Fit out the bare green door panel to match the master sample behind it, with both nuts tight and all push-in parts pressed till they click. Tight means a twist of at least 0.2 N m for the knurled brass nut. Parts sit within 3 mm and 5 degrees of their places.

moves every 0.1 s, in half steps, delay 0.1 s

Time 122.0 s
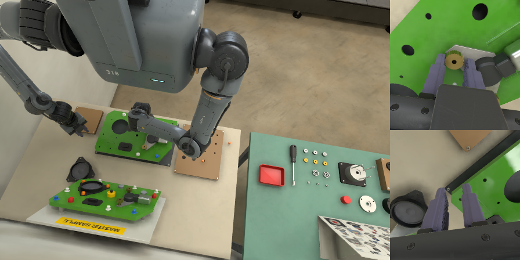C566 R379751353500600500564500577023e333632393 L457768367499600500551501414029e515683318

L506502518
L466500495
L448498475
L459498471
L492498482
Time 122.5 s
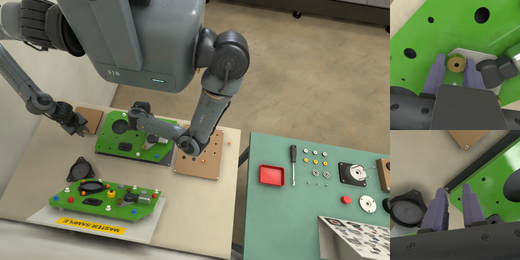C566 R379751353500600500564500577023e334632393 L454768367500600500551500414029e514683319

L534500505
L552500525
L539502527
L508502518
L468500495
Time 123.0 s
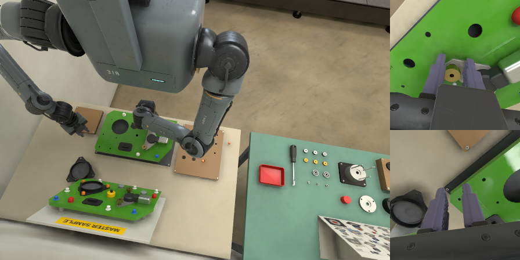C566 R379751353501600500564500577023e333632393 L460768370499600500551500414029e517683319

L450500477
L472498486
L508498502
L519500506
hold
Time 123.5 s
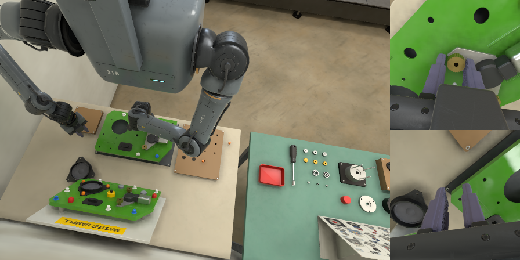C566 R379751353501600500564500577023e333632393 L457768368499600500551500414029e515683319

hold
hold
L500500500500500500471
hold
hold
hold
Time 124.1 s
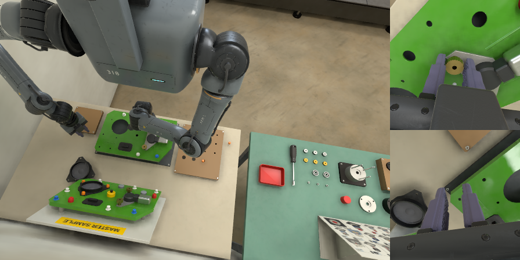C566 R379751353500600500564500577023e333632393 L457768368499600500551500414028e515683318

hold
hold
L500500500500506500500
L500500500500544500500
L500500500500586500500
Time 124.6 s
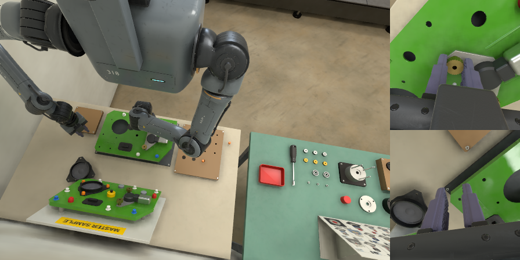C566 R379751353500600500564500577023e333632393 L457768368499600500546500411024e515683318

L500500500500602500500e455474472
L500500500500472500500e516510512
hold
hold
hold
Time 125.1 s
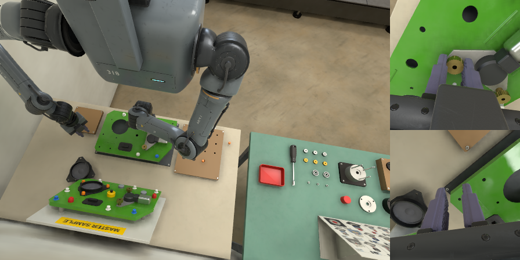C566 R379751353500600500564500577023e333632393 L457768368499600500532500405024e512681316

hold
L500500500500538500500
L500500500500572500500
L500500500500554500500
hold
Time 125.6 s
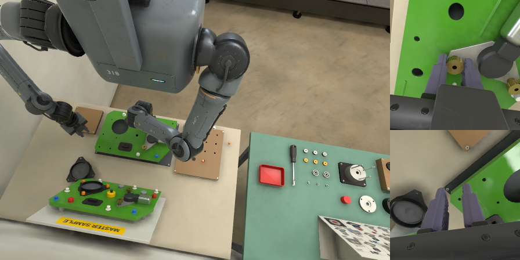C566 R379751353500600500564500577023e333632393 L456768368499600500501500400025e507678313

hold
hold
L502500500500500500514
L500500500500500500512e505504505
Le510508508
hold
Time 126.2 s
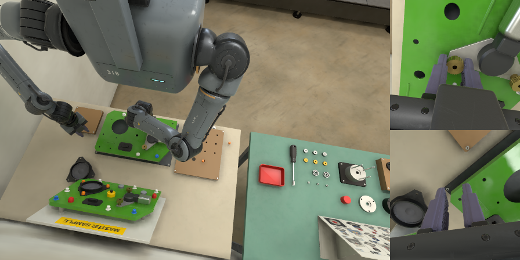C566 R379751353500600500564500577023e333632393 L457768368499600500498500400028e506678312

L500500500
hold
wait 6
L502496500
L506474501500492498500e520510510
L514454503500482498500e533518517
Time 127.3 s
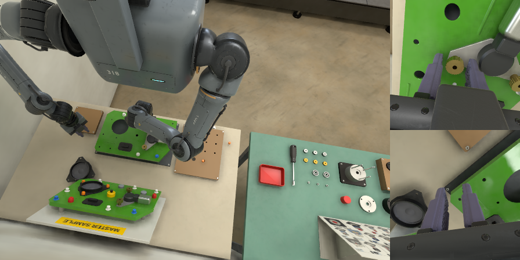C566 R379751353500600500564500577023e333632393 L457767368499600500499500400036e509679314

L533460509500474500500
L552476513498466500500
L565490514498462500500
L566502516500462500500
L564508516500462500500
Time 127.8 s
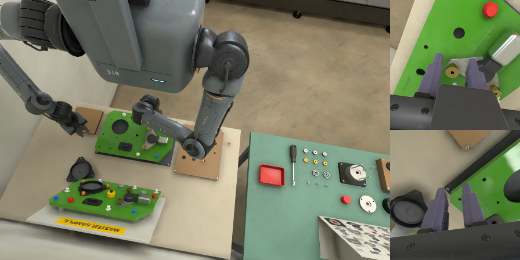C566 R379751353501600500564500577023e333632393 L469760371499600500528500404036e525684317

L564510516500464498500
L564510516500464498500
L564510516500462500500
L564510516500462500500
L564510516500464500500
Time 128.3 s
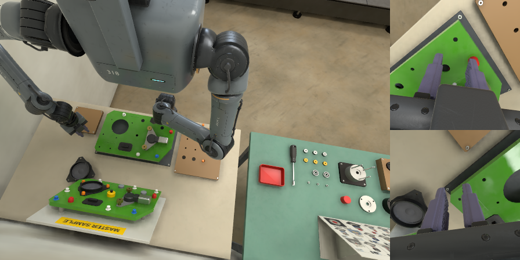C566 R379751353501600500564500577023e333632393 L487762376500600500561500421036e540683315

L564510516500464500500
L564512516500462500500
L564512516502462500500
L562510515502466500500
L548508512500472500500
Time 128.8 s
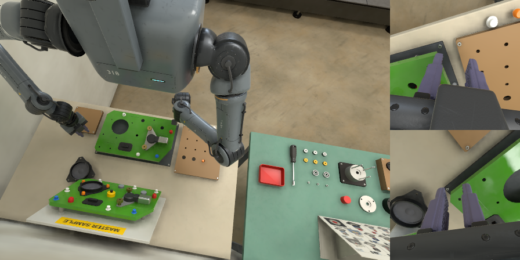C566 R379751353501600500564500577023e333632393 L505766380500600500585500447036e544678307

L532508513502480500500e527494500
L527508510502482500500e573496522
L533508507500482500500e596496541
L541516509500478500500e586498549
L547528508498470500500e562498546
